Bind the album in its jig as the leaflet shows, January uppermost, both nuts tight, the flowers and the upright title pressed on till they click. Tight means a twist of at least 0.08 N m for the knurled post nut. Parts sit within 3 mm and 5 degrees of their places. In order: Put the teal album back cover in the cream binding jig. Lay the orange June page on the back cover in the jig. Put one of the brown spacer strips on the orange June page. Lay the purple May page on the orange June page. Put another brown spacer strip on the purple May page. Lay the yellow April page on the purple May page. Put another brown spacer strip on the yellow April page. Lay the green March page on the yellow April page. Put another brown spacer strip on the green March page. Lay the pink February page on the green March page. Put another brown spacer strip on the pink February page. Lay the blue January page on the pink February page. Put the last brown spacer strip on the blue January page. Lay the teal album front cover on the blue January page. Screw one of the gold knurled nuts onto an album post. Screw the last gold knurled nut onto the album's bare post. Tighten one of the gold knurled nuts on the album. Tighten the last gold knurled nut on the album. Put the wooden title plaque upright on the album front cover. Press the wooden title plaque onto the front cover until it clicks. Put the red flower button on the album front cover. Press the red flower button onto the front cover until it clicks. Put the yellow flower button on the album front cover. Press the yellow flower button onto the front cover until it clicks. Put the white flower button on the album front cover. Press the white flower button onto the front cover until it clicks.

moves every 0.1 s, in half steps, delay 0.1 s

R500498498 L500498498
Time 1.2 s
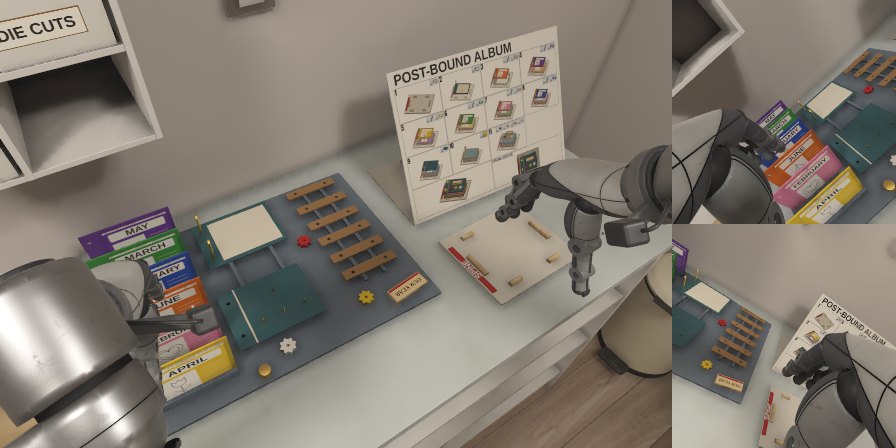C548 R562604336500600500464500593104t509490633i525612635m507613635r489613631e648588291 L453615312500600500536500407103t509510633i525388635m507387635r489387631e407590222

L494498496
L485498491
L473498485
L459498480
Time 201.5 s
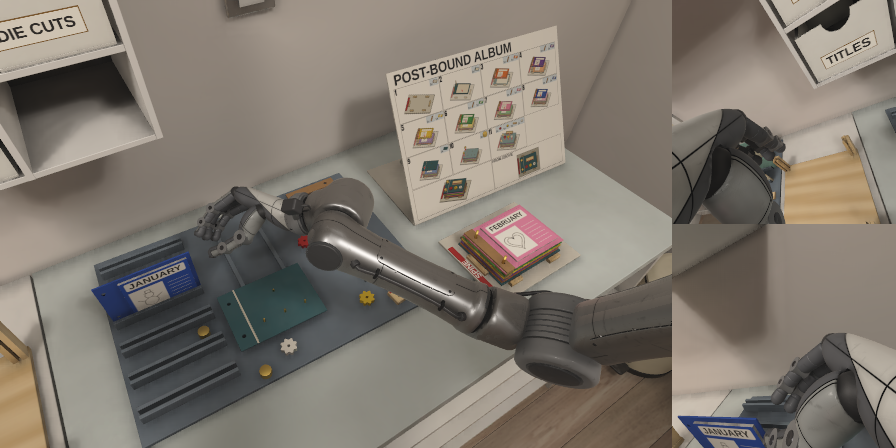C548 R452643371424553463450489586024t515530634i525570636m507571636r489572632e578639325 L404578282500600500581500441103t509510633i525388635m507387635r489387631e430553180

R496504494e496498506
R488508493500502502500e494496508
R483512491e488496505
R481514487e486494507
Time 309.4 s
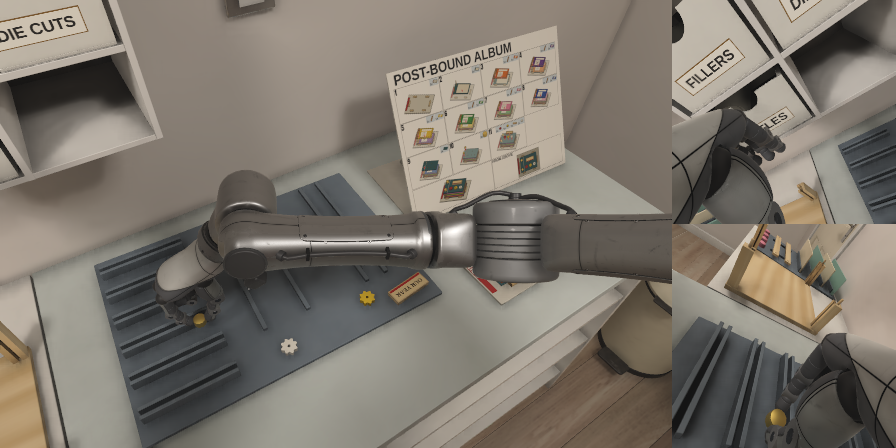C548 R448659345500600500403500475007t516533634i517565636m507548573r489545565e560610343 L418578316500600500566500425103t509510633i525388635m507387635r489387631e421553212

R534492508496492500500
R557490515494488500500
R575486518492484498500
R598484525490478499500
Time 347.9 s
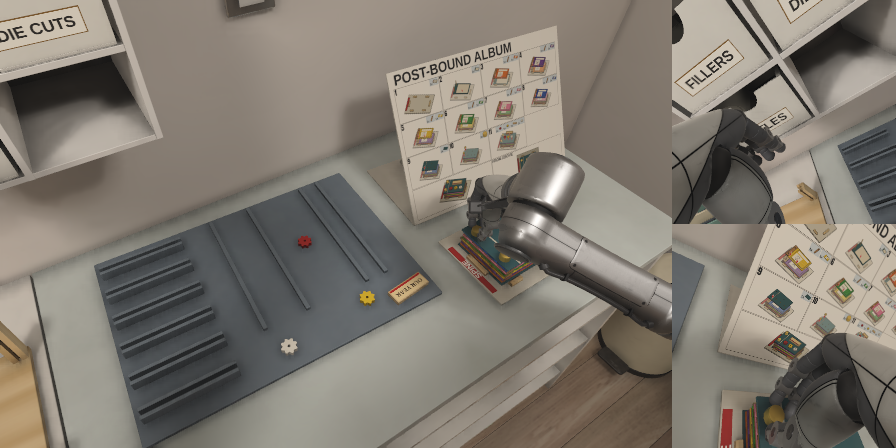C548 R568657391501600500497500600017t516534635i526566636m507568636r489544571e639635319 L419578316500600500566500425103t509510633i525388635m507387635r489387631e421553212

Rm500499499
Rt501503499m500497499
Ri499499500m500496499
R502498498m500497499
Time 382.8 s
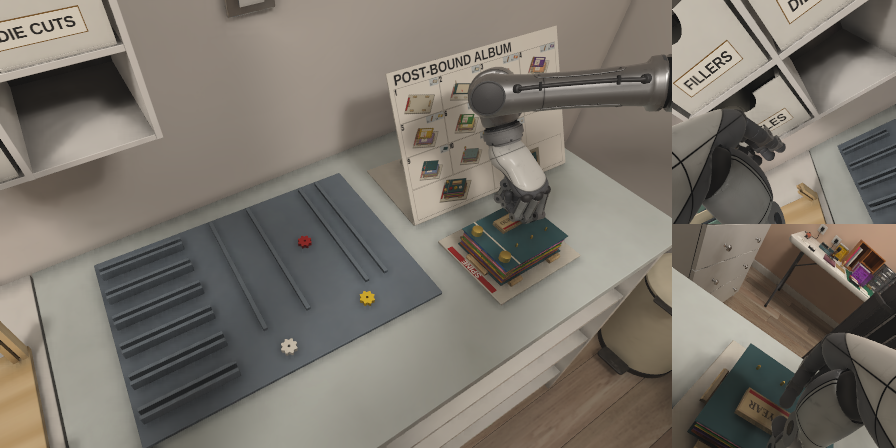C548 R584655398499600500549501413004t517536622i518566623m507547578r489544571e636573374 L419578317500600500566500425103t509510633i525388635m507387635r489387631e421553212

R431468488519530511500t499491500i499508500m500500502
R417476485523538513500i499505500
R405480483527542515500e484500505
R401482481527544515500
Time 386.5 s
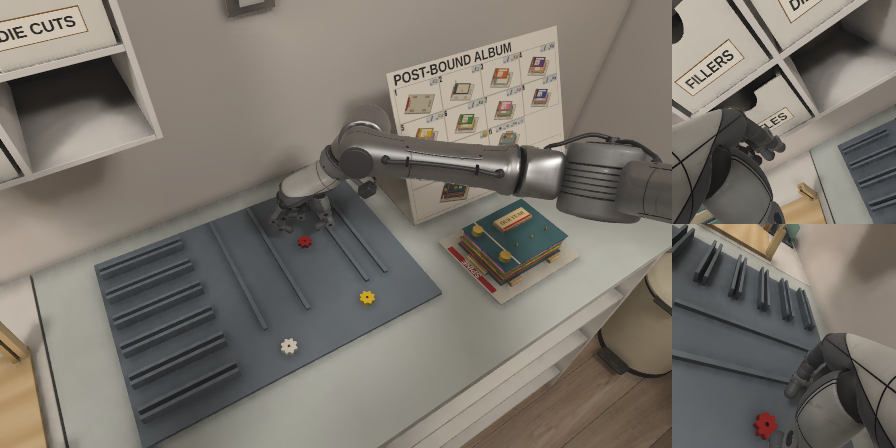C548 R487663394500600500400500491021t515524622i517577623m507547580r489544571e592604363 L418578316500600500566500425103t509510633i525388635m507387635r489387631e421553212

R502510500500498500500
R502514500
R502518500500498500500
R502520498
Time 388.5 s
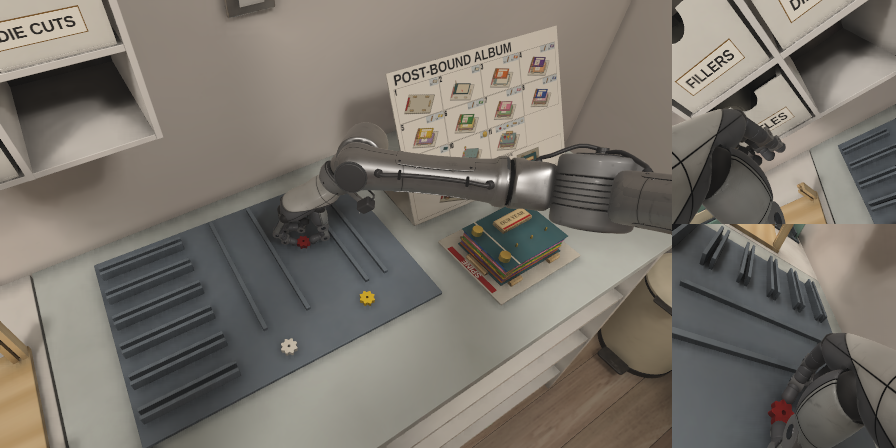C548 R487672394499600500401499490010t517533622i518570624m507547580r489544571e590606361 L418578316500600500566500425103t509510633i525388635m507387635r489387631e421553212

Rt500502499m500500497r500500497
R504500500t500503499m500500496r500500497
R504498500m500500497r500500497
R504494500m500500497
R504490498r500501498
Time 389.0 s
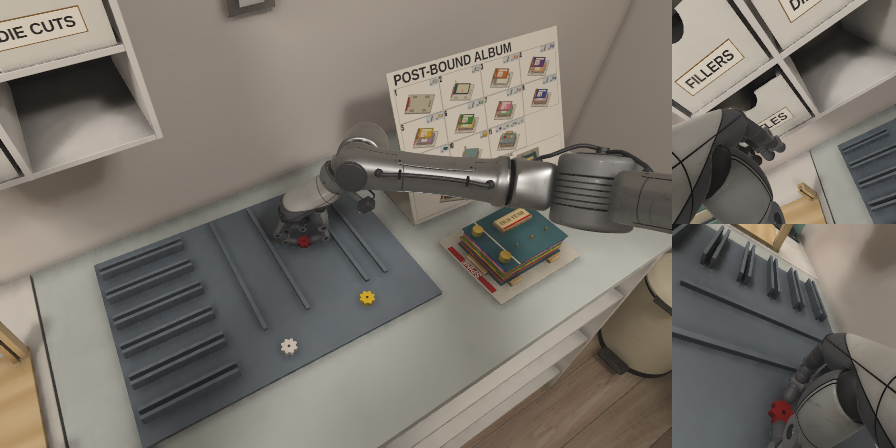C548 R487672394500600500401500490009t517533622i518570623m507547576r489544567e590606361 L418578316500600500566500425103t509510633i525388635m507387635r489387631e421553212

R502484498
R502476500
R502470500
R502466498
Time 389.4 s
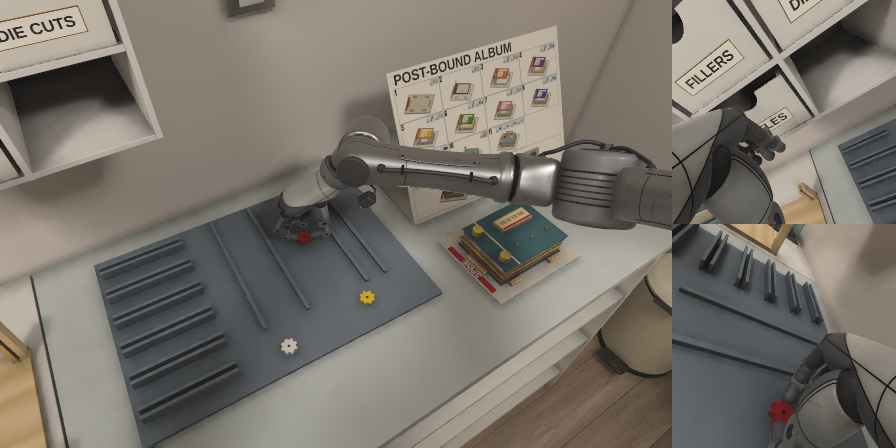C548 R488668395500600500401500490009t517533622i518570623m507547574r489545566e591606362 L418578316500600500566500425103t509510633i525388635m507387635r489387631e421553212

R502468498
R502476498
R502484500
hold
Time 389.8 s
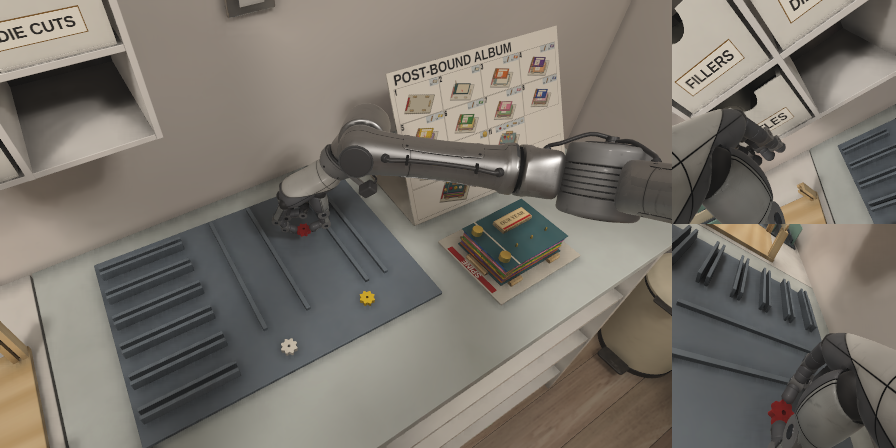C548 R487663394500600500401500490009t517533622i518570623m507547574r489545566e592604363 L418578316500600500566500425103t509510633i525388635m507387635r489387631e421553212

hold
hold
R514492497498500500500
R532486496
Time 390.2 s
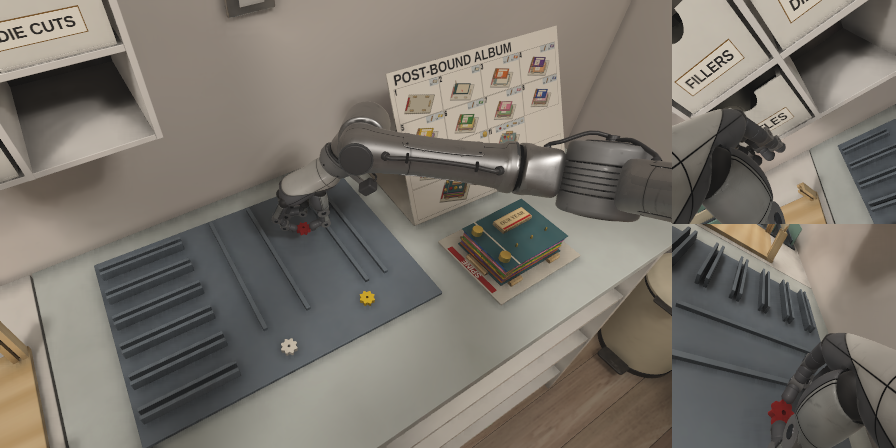C548 R488662394500600500401500490009t517533622i518570623m507547574r489545566e592603364 L418578316500600500566500425103t509510633i525388635m507387635r489387631e421553212

R554478495496500502500
R574468496492502504500
R594460495490502505500
R608456494488502505500
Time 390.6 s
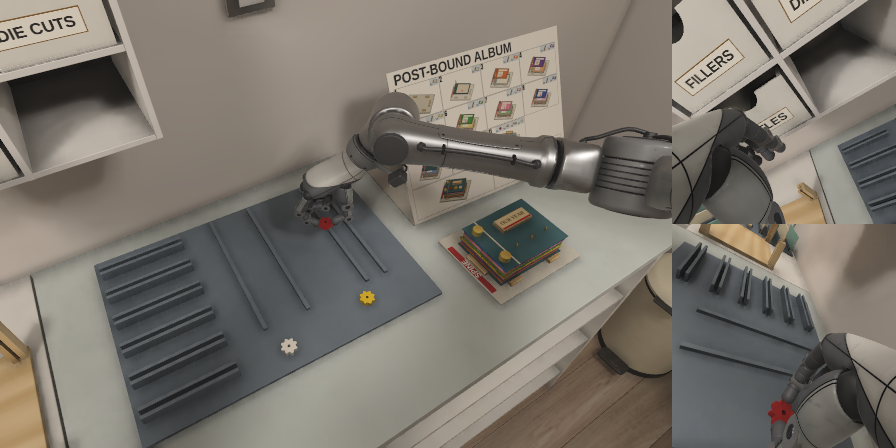C548 R500656393498600496400497491009t517533622i518570624m507547574r489545566e604603365 L418578316500600500566500424103t509510633i525388635m507387635r489387631e421553212

R612454494486502505500e605472506
R612452494486502503500
R610452492486502503500
R610456492488502503500
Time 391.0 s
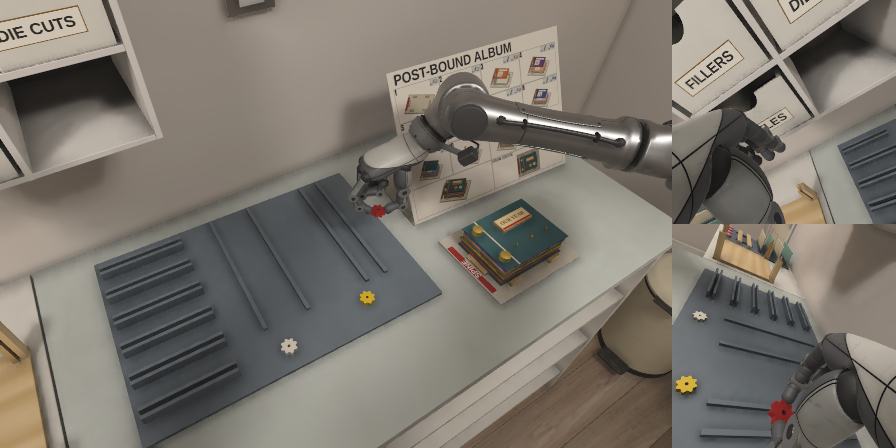C548 R524646392494599489400493493009t517533622i518570623m507547574r489545566e629598366 L419578316500600500566500424103t509510633i525388635m507387635r489387631e421553212

R610466492490500503500
R610476490
R610494490500496498500
R610514488506496496500
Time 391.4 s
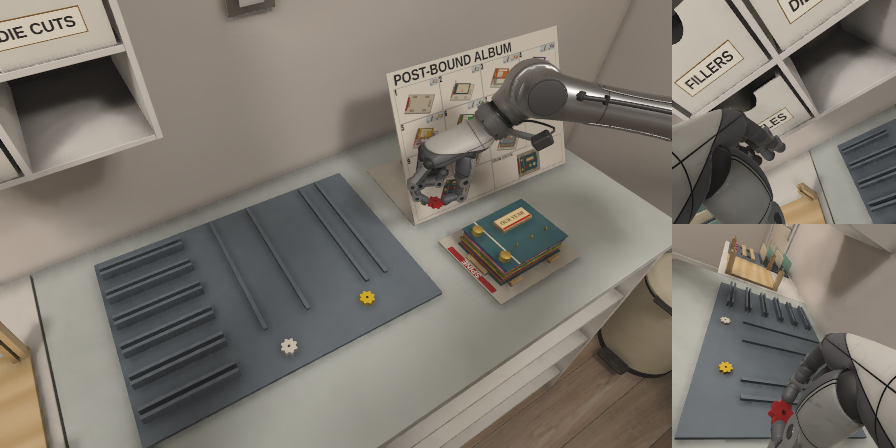C548 R548640390492599485401491493009t517533622i518570623m507547574r489545566e651589361 L419578317500600500566500424103t509510633i525388635m507387635r489387631e421553212

R607532486510494495500
R605542484514492493500
R595540485516494493500
R581534487514494493500
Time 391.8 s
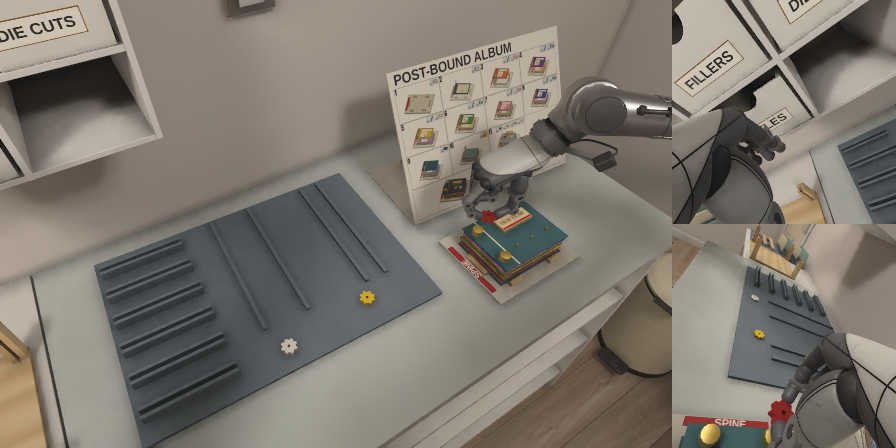C548 R571648388496600493401495488009t517533622i518570623m507547574r489545566e669582352 L419578317500600500566500424103t509510633i525388635m507387635r489387631e421553212

R561526489510494495500
R542518492506496498500
R524510495504498498500
R510504497502500498500
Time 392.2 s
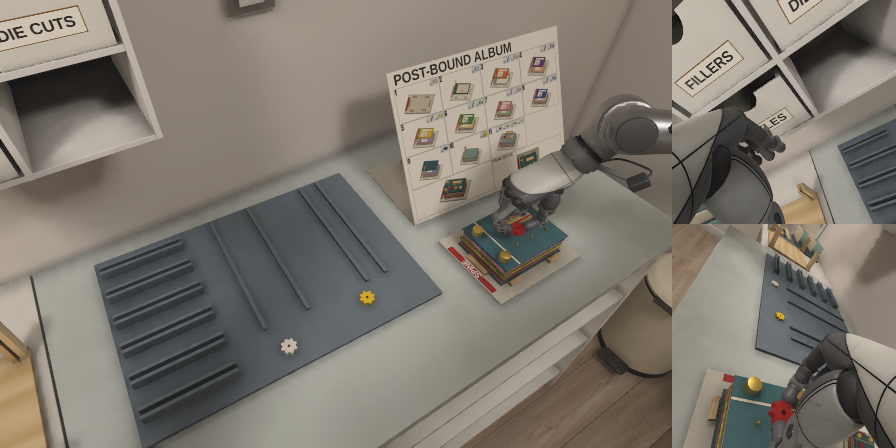C548 R583653386499600500401499485009t517533622i518570623m507547574r489545566e677577346 L419578317500600500566500425103t509510633i525388635m507387635r489387631e421553212

hold
R502498496
hold
hold
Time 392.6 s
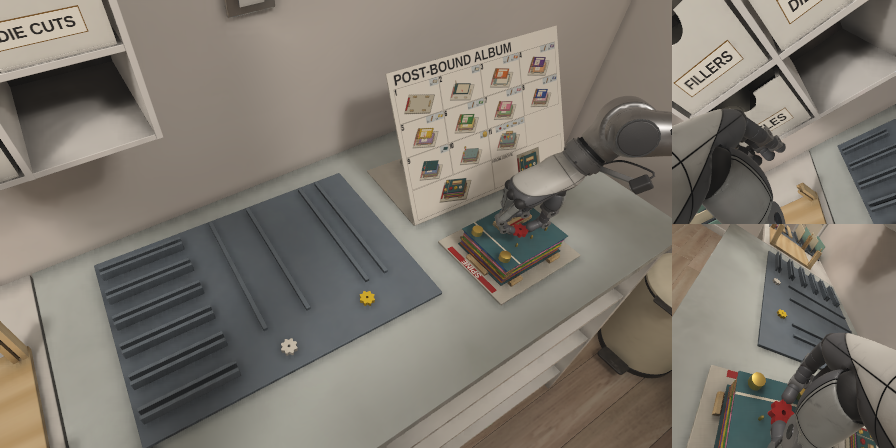C548 R584653386499600501401499485009t517533622i518570623m507547574r489545566e678576346 L419578317500600500566500424103t509510633i525388635m507387635r489387631e421553212

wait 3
R498498498
hold
hold
Rt499502500i500497499
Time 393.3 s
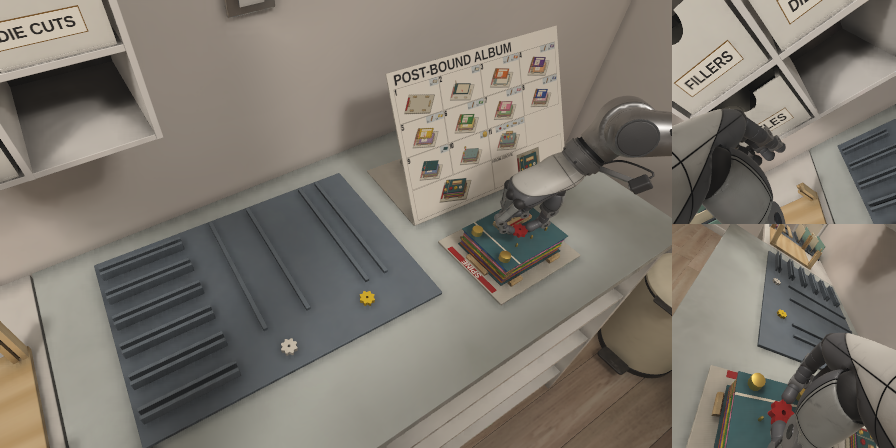C548 R584653386499600501401499485009t517533622i518570623m507547574r489545566e678577346 L419578317500600500566500425103t509510633i525388635m507387635r489387631e421553212

hold
R500498496
R502500494t500503499i501497499
R501504490502500498500
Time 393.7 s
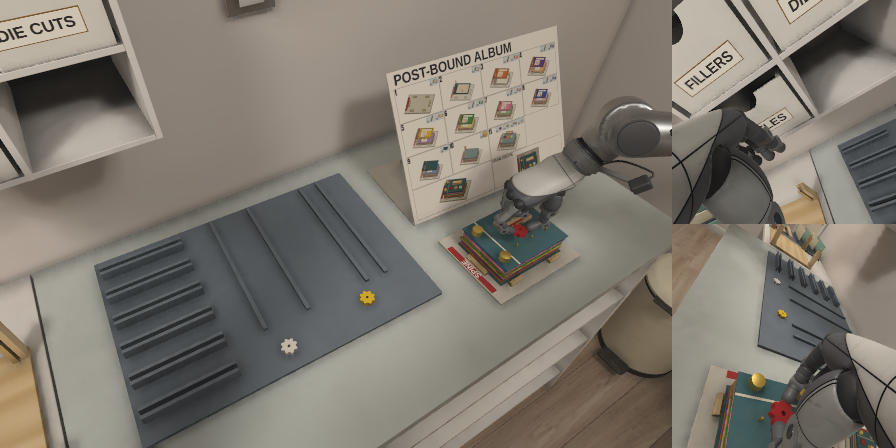C548 R584654386499600501401499485010t517532622i518569623m507547574r489545566e678577346 L419578317500600500566500425103t509510633i525388635m507387635r489387631e421553212

R501508488
R501510488502500498500
R501510490
R502510494502502500500
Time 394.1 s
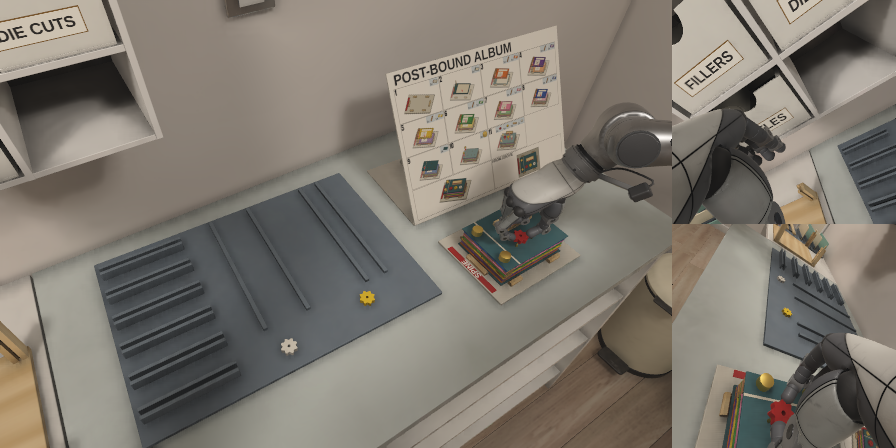C548 R584656384501600502401501485009t517533622i519569623m507547574r489545566e678577345 L419578317500600500566500425103t509510633i525388635m507387635r489387631e421553212

R502510496
R500510498
R500508498
R500506498
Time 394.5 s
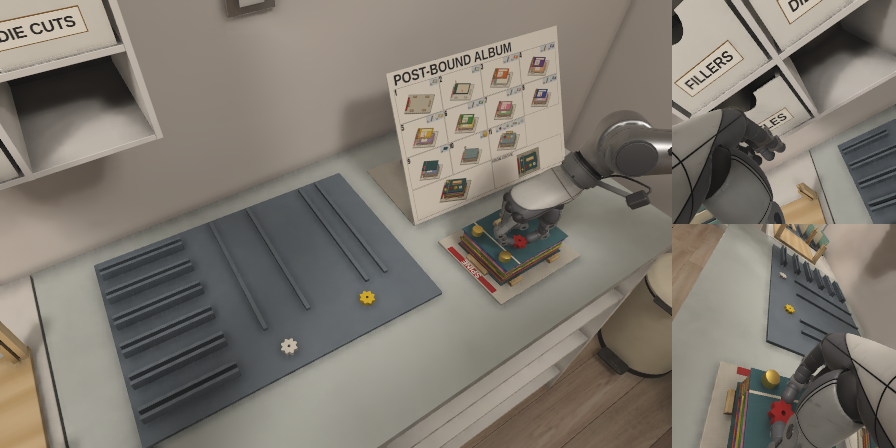C548 R584658384501600502401501486009t517533622i519569623m507547574r489545566e678579344 L419578317500600500566500425103t509510633i525388635m507387635r489387631e421553212

R500506498
R500506498
hold
R500500498
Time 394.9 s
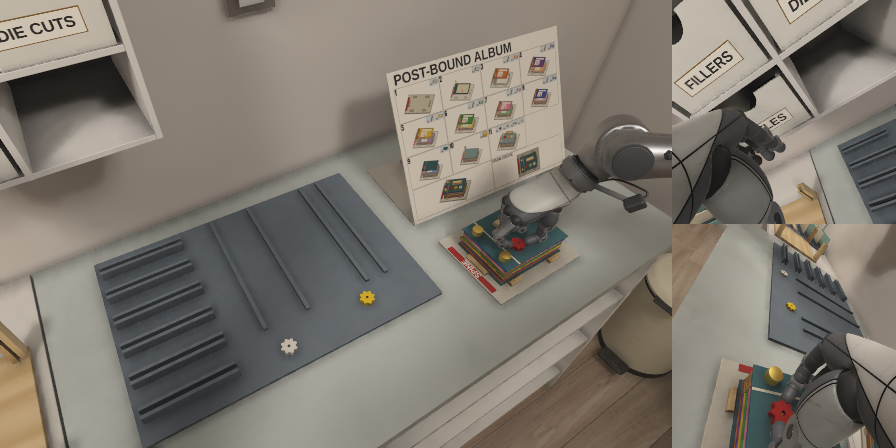C548 R584660384501600502401501486009t517533622i519569623m507547574r489545566e678580344 L419578317500600500566500425103t509510633i525388635m507387635r489387631e421553212

hold
hold
hold
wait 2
Rt500502500i500499500
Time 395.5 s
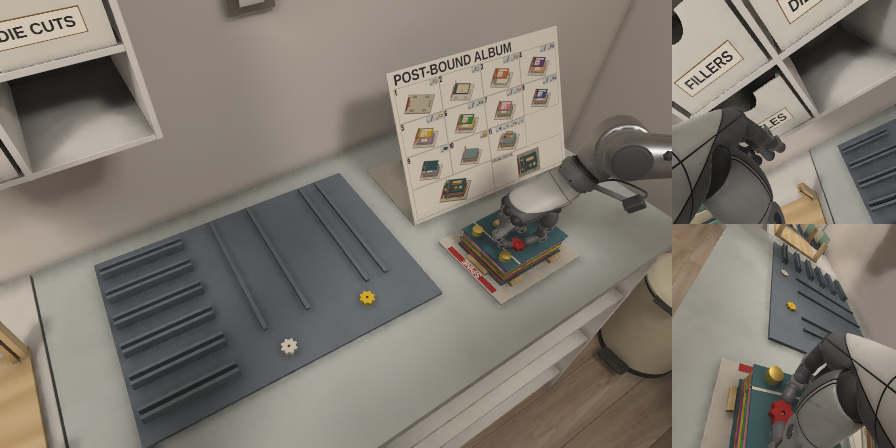C548 R584660384501600502401501486009t517533622i519569623m507547574r489545566e678581344 L419578317500600500566500425103t509510633i525388635m507387635r489387631e421553212

Rt500499500i500499500
Ri500501500
hold
Rt500499500i500502500
Rt500498500
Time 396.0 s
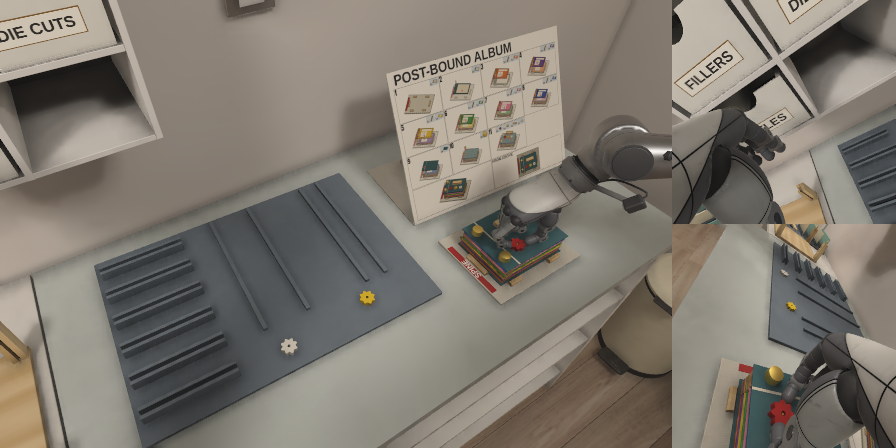C548 R584660384501600502401501486012t516531622i518571624m507547574r489545566e678581344 L419578317500600500566500425103t509510633i525388635m507387635r489387631e421553212

Rt500497500i500503500
Ri499502500m500500503r500499502
Rt500498500m500500504r500499504
Rm500500504r500499504
Rm500500503r500500503
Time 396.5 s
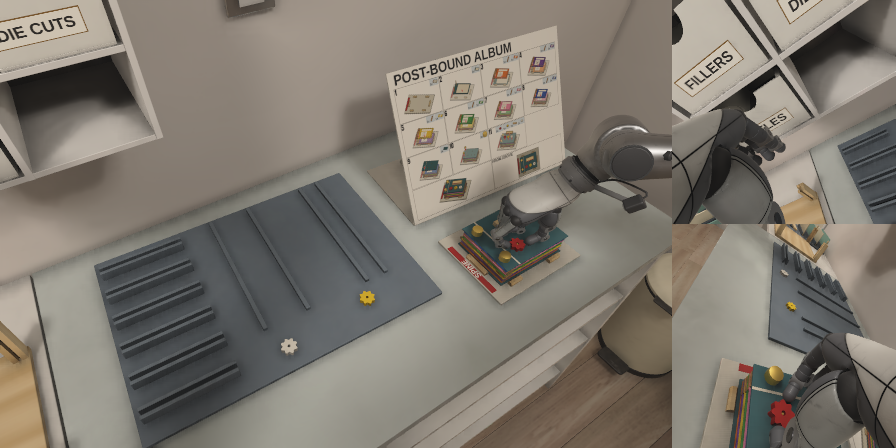C548 R584660384501600502401501486016t516528622i518573624m507547577r489544569e678581344 L419578317500600500566500425103t509510633i525388635m507387635r489387631e421553212

R502496498r500500502
hold
R500494498
R500492498
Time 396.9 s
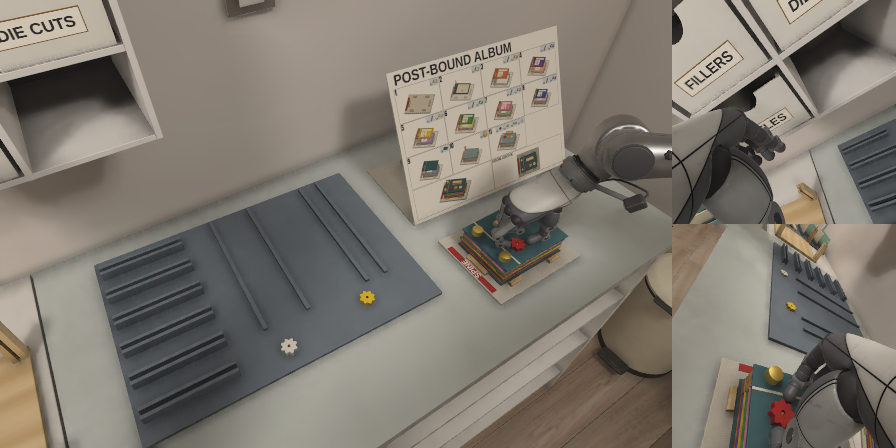C548 R584660384501600502401501486016t516528622i517573624m507547580r489544571e678580344 L419578317500600500566500425103t509510633i525388635m507387635r489387631e421553212

R500488498
R500488496
R500490498
R500492498
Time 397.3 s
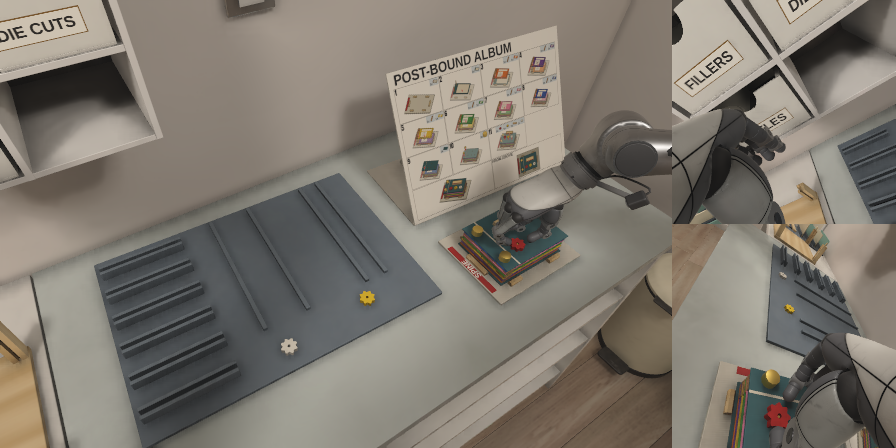C548 R584658384501600502401501486016t516528622i517573624m507547580r489544571e678579344 L419578317500600500566500425103t509510633i525388635m507387635r489387631e421553212

hold
hold
Rt500502500i500498500
Rt501505500i501495500
hold
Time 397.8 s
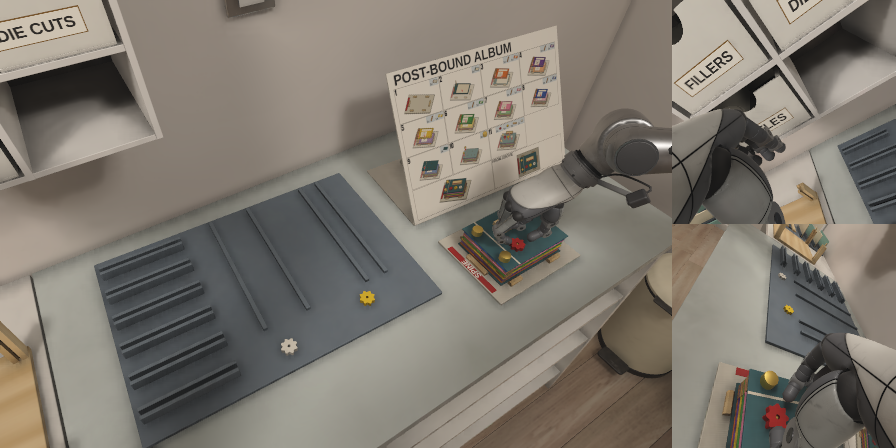C548 R584658384501600502401501486015t516529622i518572624m507547580r489544571e678579344 L419578317500600500566500425103t509510633i525388635m507387635r489387631e421553212

Rt501505500i501495500
Rt501505500i500495500
Rt501505500i500495500
Rt501505500i501495500
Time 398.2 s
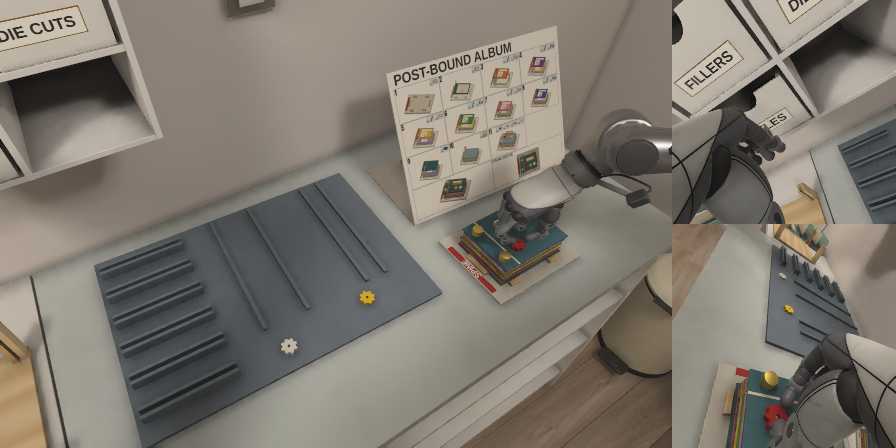C548 R584658384501600502401501486005t517535622i518566624m507547580r489544571e678579344 L419578317500600500566500425103t509510633i525388635m507387635r489387631e421553212

Rt500501500i500499500
Rt500503499i500497498m500500499r500500499
Rt500501500i500498500m499500501r500500501
Rt500501500i500499500m499500501r500500501
Rt500502500i500498500m500500498r500500498
Rm500500497r500500497
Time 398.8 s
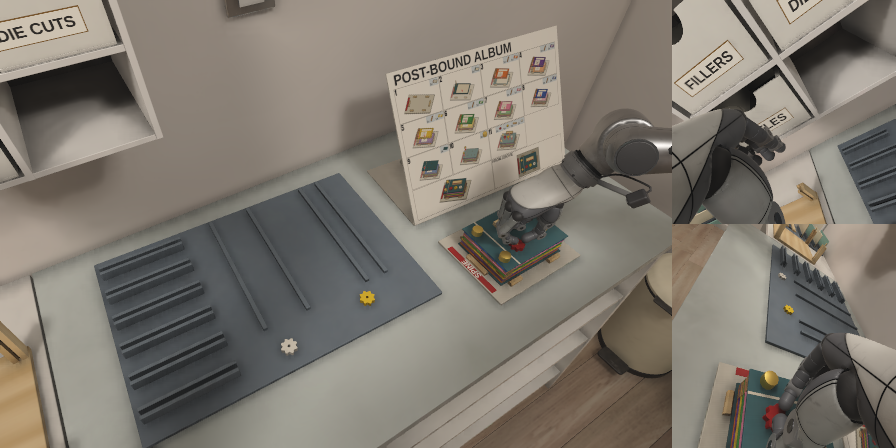C548 R584658384501600502401501486000t518539622i519562624m507546580r489544572e678579344 L419578317500600500566500425103t509510633i525388635m507387635r489387631e421553212

Rt499500500i500499500m500501501r500500501
R500500498t500500501m500500502r500500502
R500504498
R500506498m500500501
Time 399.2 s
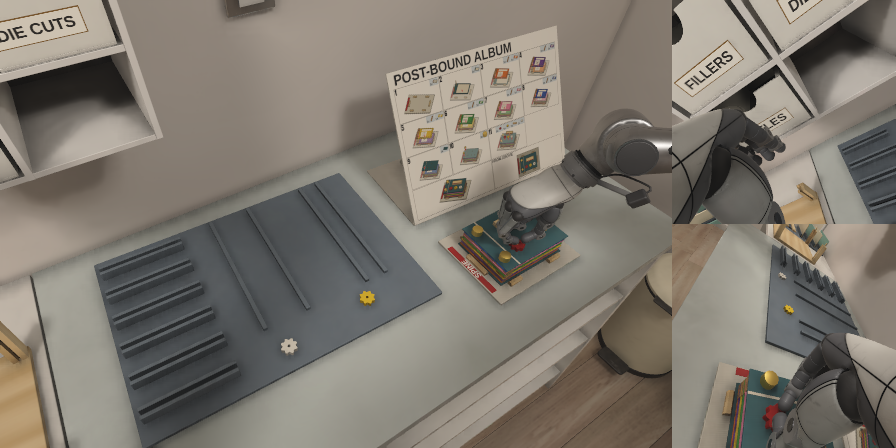C548 R584658384501600502401501486000t518540622i519561623m507547579r489544571e678579344 L419578317500600500566500425103t509510633i525388635m507387635r489387631e421553212

R500506498
R500506498m500501501
R500506498i500500501
R500506498
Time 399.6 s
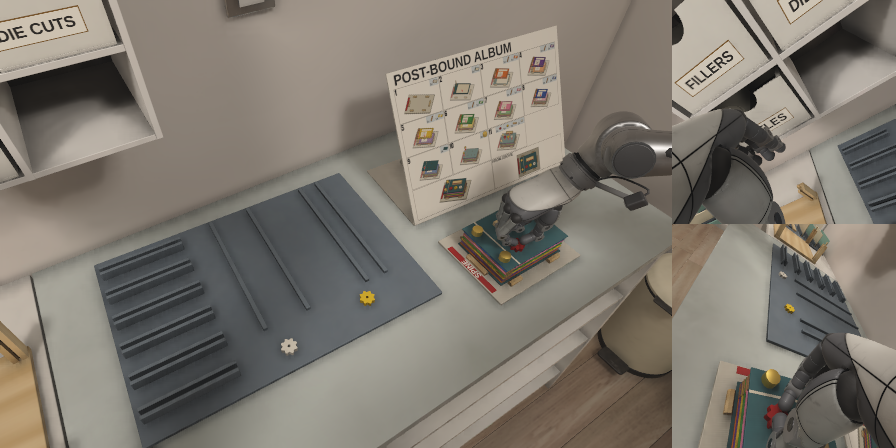C548 R584659384501600502401501486000t518540623i519561623m507547580r489544571e678580344 L419578316500600500566500425103t509510633i525388635m507387635r489387631e421553212

Rt500500499
Ri499501501
Ri499502502
hold
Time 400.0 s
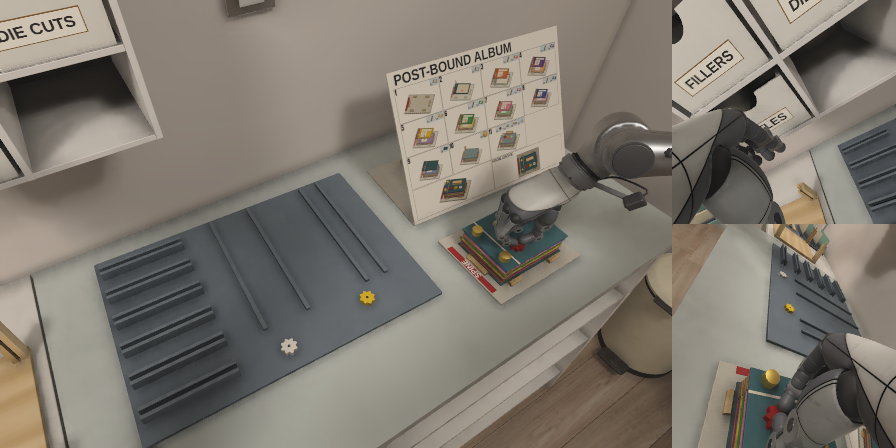C548 R584659384501600502401501486000t518540622i519559623m507547580r489544571e678580344 L419578316500600500566500425103t509510633i525388635m507387635r489387631e421553212

Rt500500501i499503503
Rt500497501i499507503
R504500498i498508503
R502494498i498509502
R498482496i498508502
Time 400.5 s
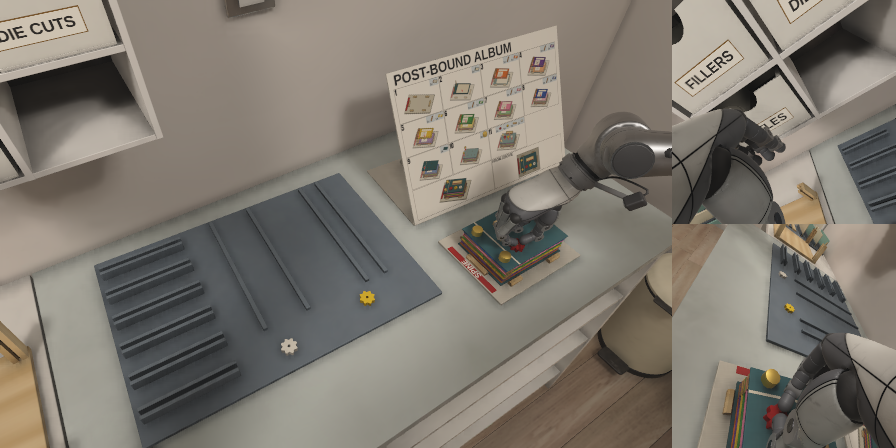C548 R584659384501600502401501486000t518539622i519561623m507547580r489544571e678580344 L419578316500600500566500425103t509510633i525388635m507387635r489387631e421553212

R490468493t500499500i499506502
R473460487502500502500t499496500i499503500
R451460481502500504500t499492500i500503499
R426466472502502504500t498490500i499506498
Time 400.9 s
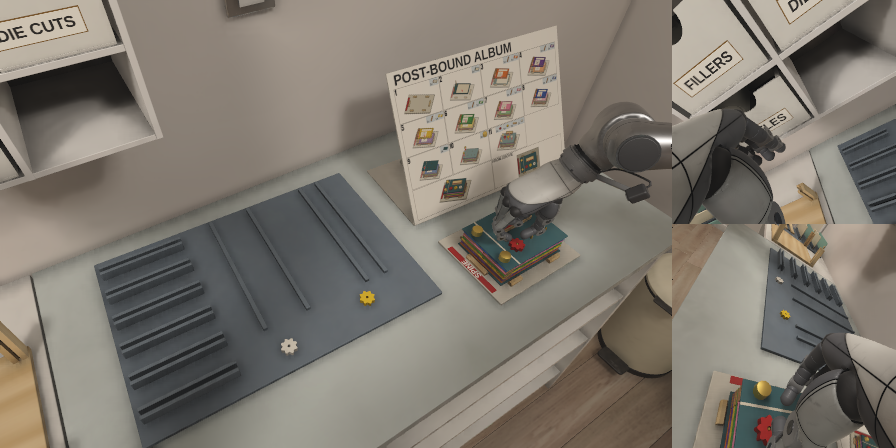C548 R581653383500600503401501486006t517537622i518569625m507547580r489544571e678577345 L419578317500600500566500425103t509510633i525388635m507387635r489387631e421553212

R408476467502504506500t498490500i499507499
R398490466502504506500
R392502464502504504500
R392516462500506502500
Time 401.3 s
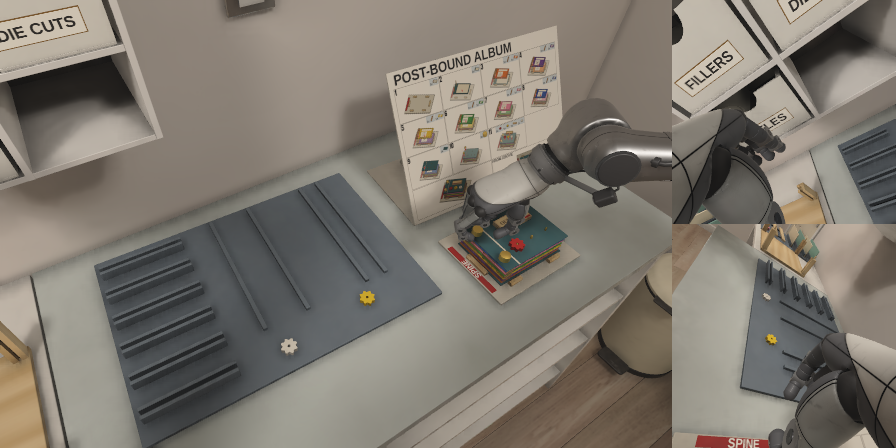C548 R562649377497600504401498488021t515525623i517577624m507547580r489544571e669588349 L419578317500600500566500425103t509510633i525388635m507387635r489387631e421553212

R392528462498506500500
R392536464498506500500
R396540466498508498500
R406538467498506498500
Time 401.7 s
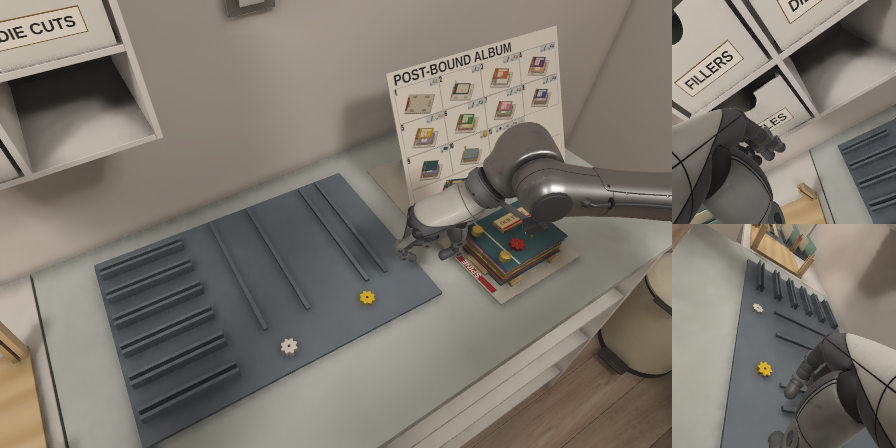C548 R538654369498600503400498493022t515524622i517577624m507547580r489544571e649606351 L419578317500600500566500425103t509510633i525388635m507387635r489387631e421553212

R418532470498506498500e411554487
R439526477
R459518484500502500500
R477510491500502500500
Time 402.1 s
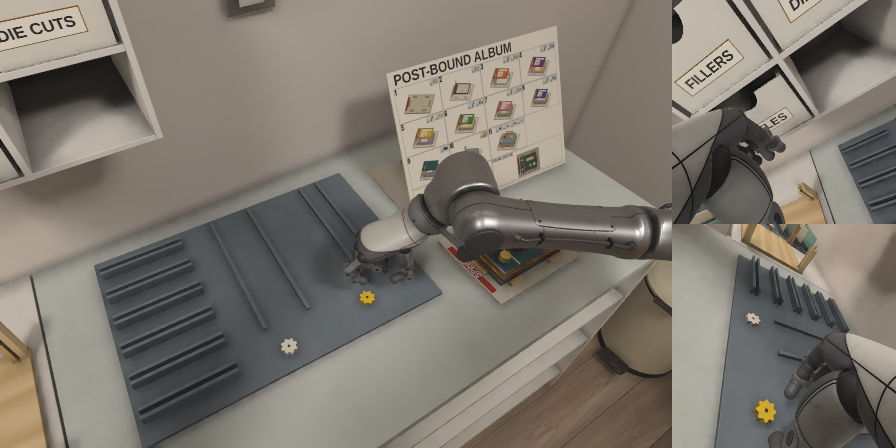C548 R519662363500600500400500497022t515524622i517577624m507547580r489544571e631618349 L418578316500600500566500425103t509510633i525388635m507387635r489387631e421553212

R492504496
R500502498
hold
hold
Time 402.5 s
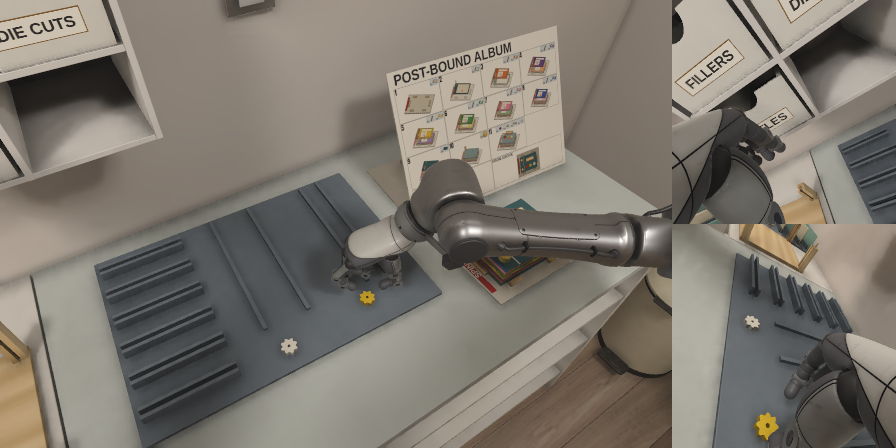C548 R516663362500600500400500498022t515524622i517577624m507547580r489544571e627620349 L419578316500600500566500425103t509510633i525388635m507387635r489387631e421553212

hold
hold
R504500500
hold
hold
R502498500
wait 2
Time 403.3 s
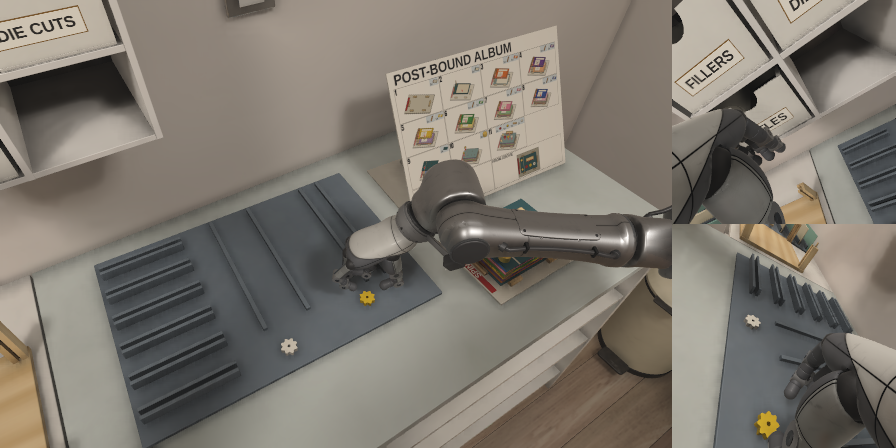C548 R516664362500600500400500498022t515524622i517577624m507547580r489544571e627620348 L418578316500600500566500425103t509510633i525388635m507387635r489387631e421553212

R502500500
R502504500
R502510500
R502514500
R502516500
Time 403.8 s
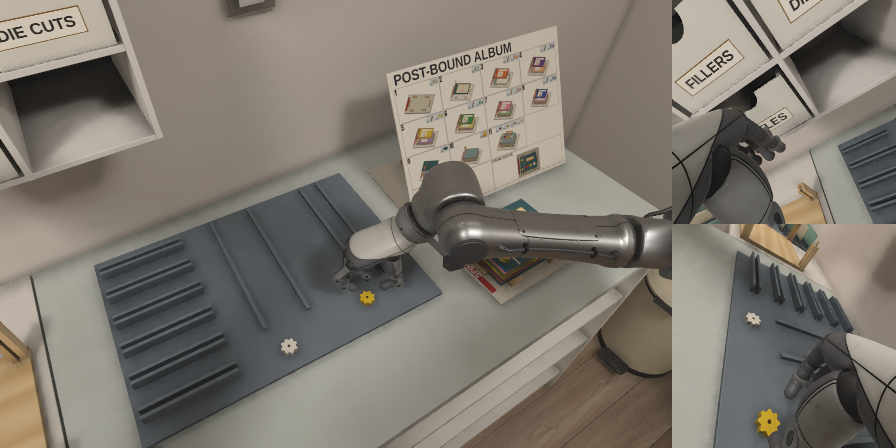C548 R517665362500600500400500498022t515524622i517577624m507547580r489544571e627620348 L419578316500600500566500425103t509510633i525388635m507387635r489387631e421553212

R502518498
R502518498
R500516498
R500512500
